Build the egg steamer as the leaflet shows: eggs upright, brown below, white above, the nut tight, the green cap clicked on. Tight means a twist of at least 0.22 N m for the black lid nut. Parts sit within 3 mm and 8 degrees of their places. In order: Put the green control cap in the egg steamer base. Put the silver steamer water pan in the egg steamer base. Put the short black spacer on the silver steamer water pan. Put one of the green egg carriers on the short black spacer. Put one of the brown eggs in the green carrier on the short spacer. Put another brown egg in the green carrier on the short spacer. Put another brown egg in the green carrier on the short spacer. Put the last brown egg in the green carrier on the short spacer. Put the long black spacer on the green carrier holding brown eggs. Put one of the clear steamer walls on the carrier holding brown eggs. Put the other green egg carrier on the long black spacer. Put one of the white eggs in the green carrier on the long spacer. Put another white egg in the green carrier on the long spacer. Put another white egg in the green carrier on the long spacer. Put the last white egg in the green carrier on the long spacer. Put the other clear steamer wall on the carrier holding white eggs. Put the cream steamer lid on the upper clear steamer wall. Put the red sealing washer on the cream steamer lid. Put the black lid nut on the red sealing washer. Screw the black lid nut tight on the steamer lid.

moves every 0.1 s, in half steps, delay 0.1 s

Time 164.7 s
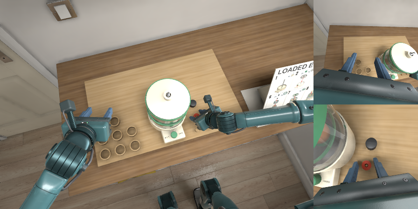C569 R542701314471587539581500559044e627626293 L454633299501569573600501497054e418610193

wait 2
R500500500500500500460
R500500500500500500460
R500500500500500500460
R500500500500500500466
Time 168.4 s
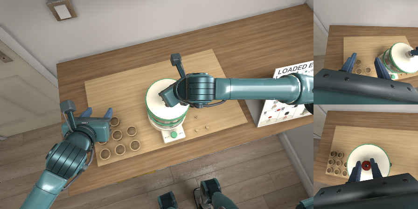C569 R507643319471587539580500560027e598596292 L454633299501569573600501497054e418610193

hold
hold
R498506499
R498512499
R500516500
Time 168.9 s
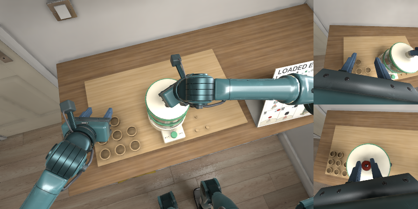C569 R507644319471587539580500560027e598597292 L454633299501569573600501497054e418610193

R500514500
R500510500
hold
hold
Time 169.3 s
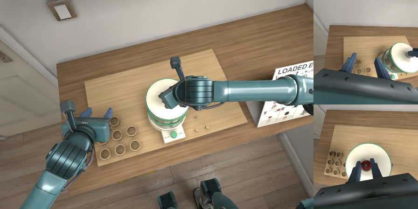C569 R507646319470587540580500560027e598598292 L454633299501569573600501497054e418609193

R500506500498500499519
hold
hold
hold
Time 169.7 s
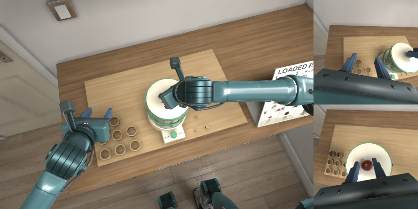C569 R507646318471587539580500560043e598598292 L454633299501569573600501497054e418610193

hold
hold
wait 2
R504474501500500500506
R511452504502496501500e513474492
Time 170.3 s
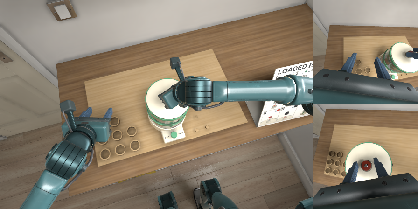C569 R507646319471587539580500560046e598598293 L454633299501569573600501497054e418610193

R541460516508486507500
R573486529513478511500
R593508538516472514500
R593522536516470516500
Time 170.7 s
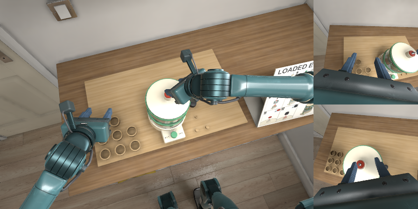C569 R515640322464584541575500566052e609596292 L454633299501569573600501497054e418610193

R587540531514472515500
R576554530512476515500
R557576524509482511500e575554477
R537594515506488506500e550548483
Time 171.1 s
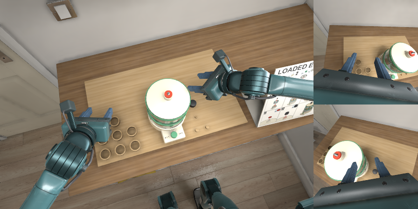C569 R533647329446574540560500580052e635608289 L454633299501569573600501497054e418610193

R517604506503494503500e521546494
R506608502
R502610501
R500608500
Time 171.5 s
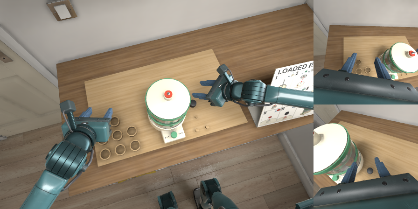C569 R538668330442571539555500583052e641619287 L454633299501569573600501497054e418610193

R501598498
R500584500
R500560500e491528501
R500540500e493514502
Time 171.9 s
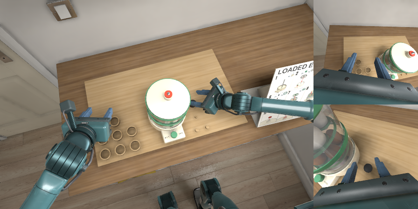C569 R538689330442571538555500584052e639629288 L454633299501569573600501497054e418610193

R500518500
hold
hold
hold
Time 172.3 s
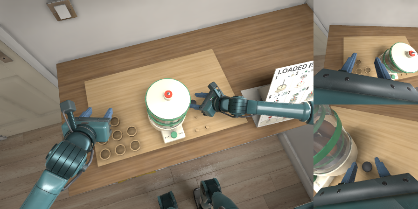C569 R538694330442571538555500583052e638631288 L454633299501569573600501497054e418610193

hold
R503520499
R503538499
R501542498
R498530499
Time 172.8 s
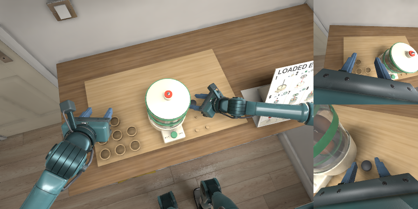C569 R539698330442572538555500583052e638634288 L454633299501569573600501497054e418610193

R498516499
R501506498
hold
hold
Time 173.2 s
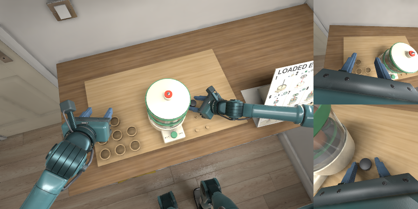C569 R538702330442571538555500583052e637636288 L454633299501569573600501497054e418610193

hold
R500500500500500500460
R500500500500500500460
R500500500500500500460
R500500500500500500460
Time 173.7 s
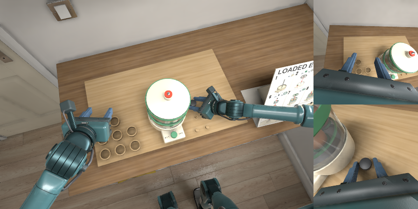C569 R539702329442571538555500583038e637636288 L454633299501569573600501497054e418610193

R500500500500500500466
hold
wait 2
R499474502
R499446502
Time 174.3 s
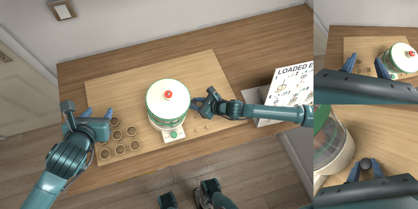C569 R539702329442572538555500583033e637636288 L454633299501569573600501497054e418610193

R500416500e512446502
R501402498
R500394500
R498394499
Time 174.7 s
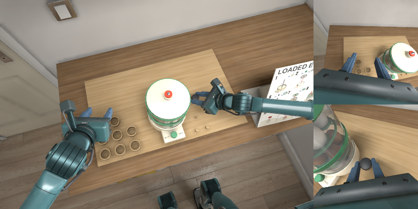C569 R539684330442571539555500583033e640627288 L454633299501569573600501497054e418609193

R496392501
R491394497500504500500e498450499
R479398493500510500500e484448505
R464402488500516500500e466450512
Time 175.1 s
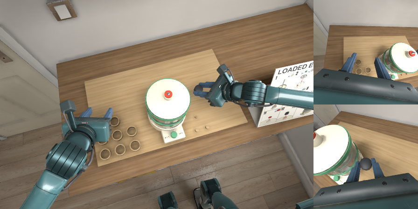C569 R537662330442571540557500582033e641617287 L454633299501569573600501497054e418610193

R449414481498524499500e443450519
R436424476500530500500e423450522
R425438473500530500500e406448521
R420450469500528500500
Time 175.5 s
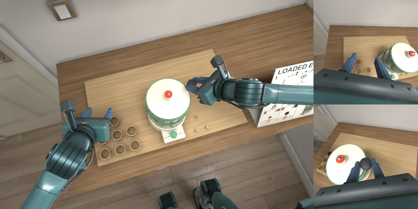C569 R526644326451572549571500571033e630606291 L454633299501569573600501497054e418610193

R422466469500522500500
R429482472502514501500
R448494478502508501500
R465500484
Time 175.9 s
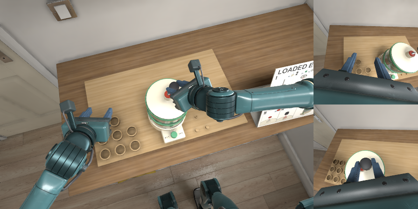C569 R510638319458571556580499560033e610599293 L454633299501569573600501497054e418609193

R484500492
R494500498
hold
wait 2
R500510500
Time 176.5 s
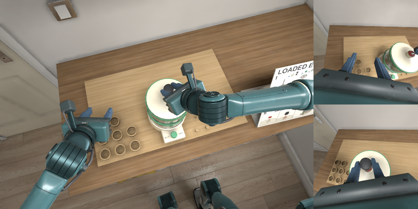C569 R507638318459571557580499559033e604598293 L454633299501569573600501497054e418609193

R500518500
R500522500
R502518501
hold
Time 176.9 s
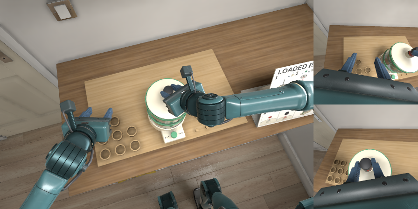C569 R507641318459571557580499559033e604600293 L454633299501569573600501497054e418609193

R499508502
hold
R499500502500500500500
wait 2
R499504502
R499506502
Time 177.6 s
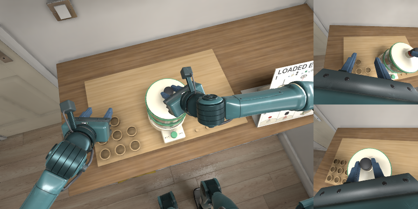C569 R507642318459572556580500560033e604600294 L454633299501569573600501497054e418609193

R499506502
hold
hold
R499504502500500500519
hold
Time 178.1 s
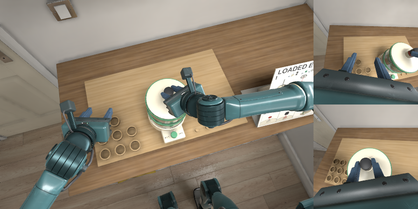C569 R507642318459571556580499560033e604601294 L454633299501569573600501497054e418609193

R497504501
hold
hold
hold
hold
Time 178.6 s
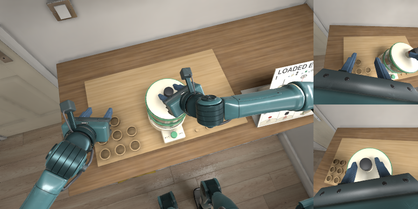C569 R507643318459571556580499560052e604601294 L454633299501569573600501497054e418609193

hold
R500500500495492496500
R497500501492484493500
R497500501487478489500
R497500501484474486500
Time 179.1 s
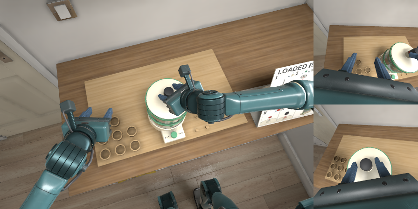C569 R507643318457575550576499565052e605601294 L454633299501569573600501497054e418609193

R497498501484470484500
R498500499486468485500
R496500499487468483500
R498500499487470481500
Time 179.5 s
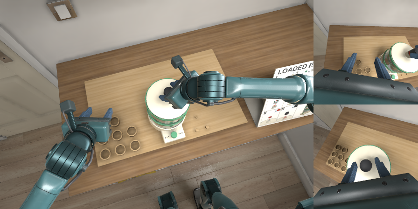C569 R506643318457585532560500580052e604602294 L454633299501569573600501497054e418609193

R498502499487470481500
R499502497489470482500
R499502497492470480500
R497502497492470478500
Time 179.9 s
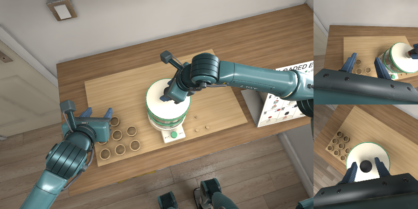C569 R506643318464592516541500591052e599603294 L454633299501569573600501497054e418609193

R497502497492468478500
R499500497494468479500
R503500499496470480500
R506502500497470478500
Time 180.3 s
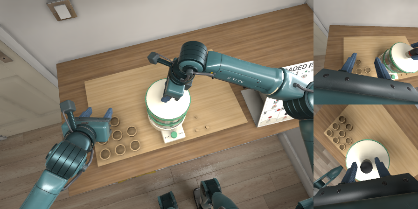C569 R506643317477597504519500598052e590603293 L454633299501569573600501497054e418609193

R507504498497470478500
R507502498499470478500
R506502500501474479500
R506502500502478482500
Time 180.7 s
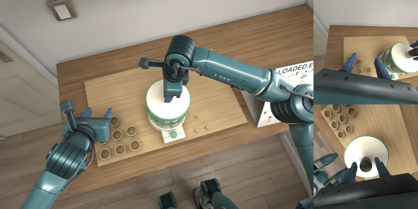C569 R507644317492600499497501600052e581602290 L454633299501569573600501497054e418609193

R506502500502482488500
R504500501501488492500
hold
hold
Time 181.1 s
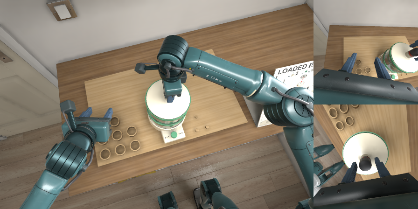C569 R508644317501600499486501599052e576601288 L454633299501569573600501497054e418609193

hold
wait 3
R500500500500500500460
R500500500500500500460
R500500500500500500460
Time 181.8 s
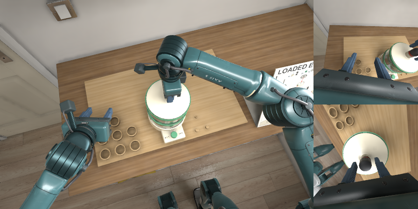C569 R508644317501600499486501599047e575601288 L454633299501569573600501497054e418609193

R500500500500500500461
hold
hold
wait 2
R499500502502542501500
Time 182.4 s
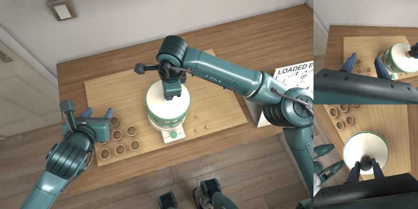C569 R508644317501600499486501599033e575601288 L454633299501569573600501497054e418609193

R499500502502584501500
R499500502501602498500
R499500502501602498500
R499500502501604498500
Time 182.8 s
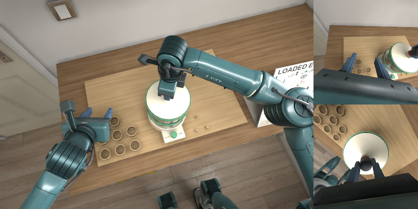C569 R508644317501600499533501595033e575600288 L454633299501569573600501497054e418609193

R499500502501604498500
R499500502501604498500
R499500502501602498500e500488494
R499500502501602498500
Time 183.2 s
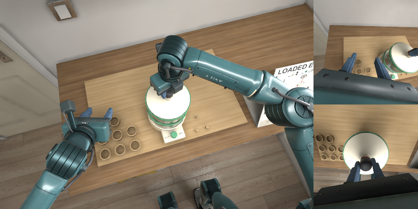C569 R508644317501600499589500547033e575599287 L454633299501569573600501497054e418609193

R499500502501604498500
R500500500501604498500
R499500502501604498500
R499500502501604498500
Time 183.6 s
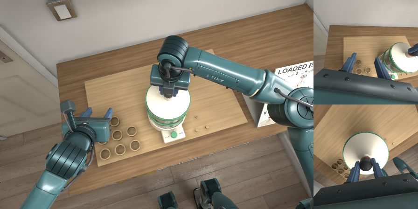C569 R508644317500600499597500474033e576597287 L454633299501569573600501497054e418610193

R497500501501604498500
R497500501499604497500
R497500501499604497500
R497500501499604497500
